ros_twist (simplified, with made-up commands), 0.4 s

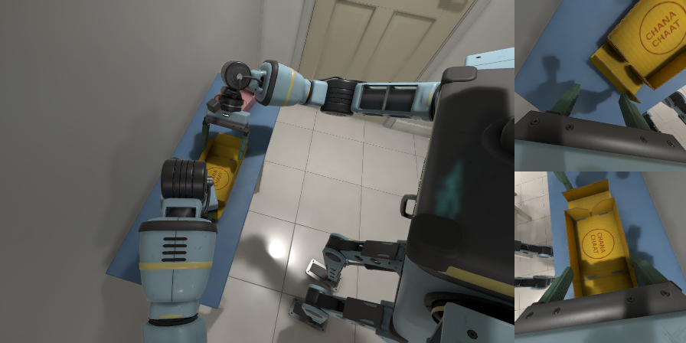R 572 -32 56, -13 58 -81, 97 23 1, 101. L 521 177 54, 11 2 -99, -70 -71 -9, 71. Base. Camera 312 307 635, 20 -48 -85, -87 -48 7

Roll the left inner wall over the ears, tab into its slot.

right_twist: {linear: {x: 0.000, y: 0.000, z: 0.000}, angular: {x: 0.00, y: 0.00, z: 0.00}}
right_gripper: {position: 0.100}
left_twist: {linear: {x: 0.001, y: -0.007, z: 0.011}, angular: {x: -0.02, y: -0.02, z: 0.10}}
left_gripper: {position: 0.071}
cmd_vel: {linear: {x: 0.000, y: 0.000}, angular: {z: 0.000}}
